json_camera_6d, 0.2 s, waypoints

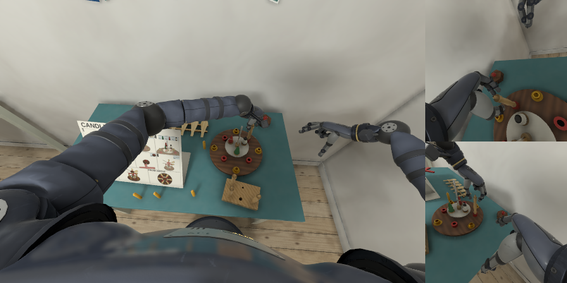R 409 2 652, -40 58 71, -37 -81 45, 96, tips 15 -12 123, 24 106 124, 6 106 125, -10 40 66, -22 39 60. L 190 -75 751, 1 52 85, -76 56 -34, 30, tips 15 -24 125, 24 -69 126, 6 -69 126, -10 -40 66, -21 -39 59. Base. Camera 752, 0 -53 -85
{"right": {"position": [0.409, 0.002, 0.652], "rotation": [-0.841, 0.086, -0.535, -0.370, -0.812, 0.452], "gripper": 0.096, "thumb": [0.015, -0.012, 0.123], "index": [0.024, 0.106, 0.124], "middle": [0.006, 0.106, 0.125], "ring": [-0.010, 0.040, 0.066], "little": [-0.022, 0.039, 0.060]}, "left": {"position": [0.190, -0.075, 0.751], "rotation": [0.655, 0.643, -0.398, -0.756, 0.561, -0.338], "gripper": 0.030, "thumb": [0.015, -0.024, 0.125], "index": [0.024, -0.069, 0.126], "middle": [0.006, -0.069, 0.126], "ring": [-0.010, -0.040, 0.066], "little": [-0.021, -0.039, 0.059]}, "base": [0.000, 0.000, 0.000]}

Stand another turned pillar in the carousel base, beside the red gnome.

{"right": {"position": [0.369, 0.010, 0.647], "rotation": [-0.817, 0.181, -0.548, -0.455, -0.787, 0.417], "gripper": 0.064, "thumb": [0.015, 0.011, 0.124], "index": [0.023, 0.086, 0.126], "middle": [0.006, 0.085, 0.125], "ring": [-0.010, 0.041, 0.066], "little": [-0.021, 0.039, 0.060]}, "left": {"position": [0.190, -0.096, 0.717], "rotation": [0.655, 0.643, -0.398, -0.756, 0.561, -0.338], "gripper": 0.031, "thumb": [0.015, -0.023, 0.125], "index": [0.024, -0.069, 0.126], "middle": [0.006, -0.069, 0.126], "ring": [-0.010, -0.040, 0.066], "little": [-0.021, -0.039, 0.059]}, "base": [0.000, 0.000, 0.000]}
